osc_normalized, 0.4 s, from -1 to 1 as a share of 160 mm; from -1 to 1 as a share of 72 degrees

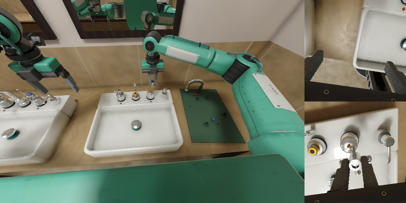R 602 -44 244, -1 -1 -100, 1 -100 1, 21. L 446 334 350, 0 0 -100, 0 -100 0, 110. Base. Camera 131 -4 629, 63 -5 -77, -8 -100 0

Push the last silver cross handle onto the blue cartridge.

[0.024, 0.087, -0.150, 0.003, -0.004, -0.002, 1.00, 0.001, -0.003, 0.000, 0.000, 0.000, 0.000, -1.00, 0.000, 0.000, 0.000]
